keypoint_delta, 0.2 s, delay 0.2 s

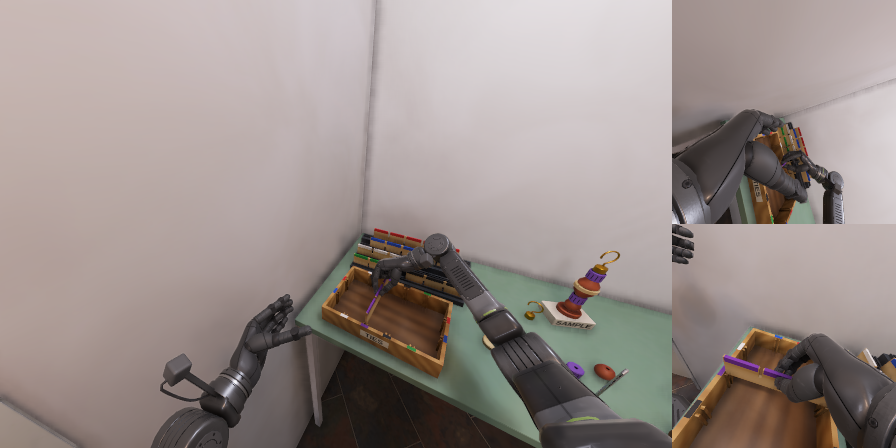R 135 533 502, -34 90 -28, -83 -14 54, 0, tips 15 39 124, 22 52 125, 5 53 125, -10 43 56, -21 39 54. L -85 390 303, 83 -13 54, 49 -27 -83, 96, tips 15 12 123, 21 -106 124, 4 -106 125, -13 -107 122, -28 -104 102. Base. Camera 1488, 0 50 86, 100 0 0

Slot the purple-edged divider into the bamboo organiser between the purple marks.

R501508501t503528487i498486493m501490495r500500499l501500500 L500500500 B500500500
